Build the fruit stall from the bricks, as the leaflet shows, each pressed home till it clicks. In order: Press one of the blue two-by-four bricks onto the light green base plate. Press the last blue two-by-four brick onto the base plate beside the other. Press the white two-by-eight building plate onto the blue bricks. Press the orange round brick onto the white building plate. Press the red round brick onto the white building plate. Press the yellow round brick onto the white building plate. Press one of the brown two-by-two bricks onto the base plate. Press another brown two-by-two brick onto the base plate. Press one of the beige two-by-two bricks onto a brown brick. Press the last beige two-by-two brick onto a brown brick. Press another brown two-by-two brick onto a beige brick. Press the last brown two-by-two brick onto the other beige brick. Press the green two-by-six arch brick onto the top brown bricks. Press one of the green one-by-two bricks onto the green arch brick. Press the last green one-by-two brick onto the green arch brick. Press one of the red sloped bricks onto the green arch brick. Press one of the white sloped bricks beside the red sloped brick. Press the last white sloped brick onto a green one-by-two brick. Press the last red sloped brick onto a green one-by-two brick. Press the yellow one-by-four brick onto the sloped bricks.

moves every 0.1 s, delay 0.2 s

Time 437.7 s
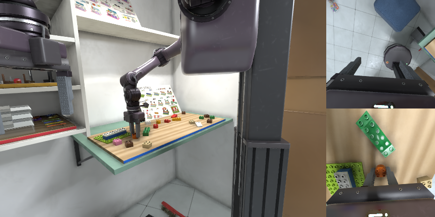C510 R461570448500600500581500441030e499465500 L449514312500600500518500598110e501420266

R484471513
R472473522500501500500
R465482527e492487496
R464492527500501500500
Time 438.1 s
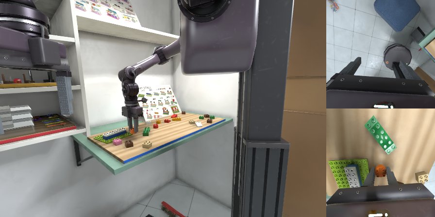C510 R456561452500600500581500441030e500460502 L449514312500600500518500598110e501420266

R473501520
R484506512
R494505506
R499501502
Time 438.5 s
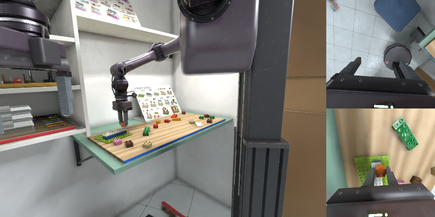C510 R442559462501600500580499440030e497458499 L449514313500600500518500598110e501420265

R501500501
hold
hold
hold
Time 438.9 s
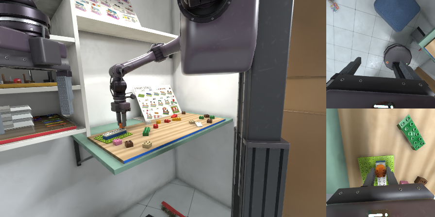C510 R441559463500600500580500440030e497458499 L449514312500600500518500598110e501420265

R501502500500501500500
R501504499
R501504499
R502504500
R502507500
